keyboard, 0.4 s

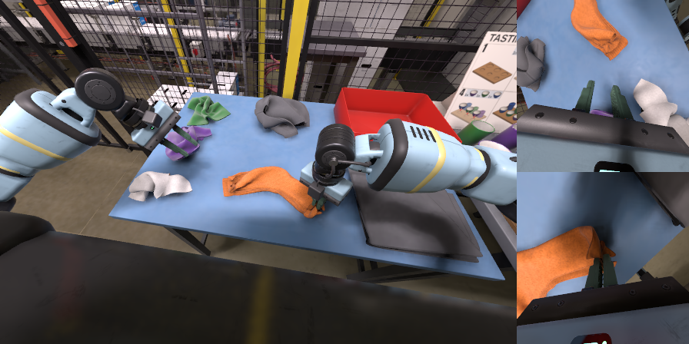R 171 454 214, 9 99 -11, 69 -15 -71, 4. L -200 358 343, 50 86 8, -65 44 -62, 31. Base. Head 8 54. Camera 500, 0 81 58, 100 0 0

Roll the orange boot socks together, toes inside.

R> a7 r1 w8 k8 l8 x4
